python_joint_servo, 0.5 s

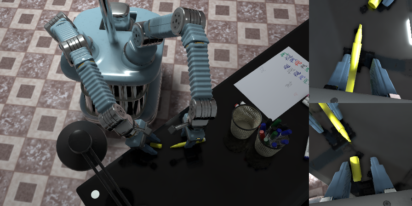R joints -44 69 -18 42 31 59 122, 582 298 599, 7 58 -81, 99 -12 0, 38. L joints 32 26 16 77 -16 72 96, 542 417 598, 7 -18 -98, -94 -34 0, 38. Torso joints 191. Camera 1011 410 1688, -49 -11 -87, -13 99 -5
right.servo_j([-0.777, 1.210, -0.316, 0.734, 0.541, 1.032, 2.130])
right.gripper.move(0.038)
left.servo_j([0.550, 0.448, 0.287, 1.347, -0.279, 1.255, 1.681])
left.gripper.move(0.038)
torso.move(0.191)

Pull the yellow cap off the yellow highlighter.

right.servo_j([-0.822, 1.063, -0.337, 0.771, 0.509, 1.136, 2.188])
right.gripper.move(0.060)
left.servo_j([0.509, 0.319, 0.293, 1.313, -0.242, 1.419, 1.695])
left.gripper.move(0.060)
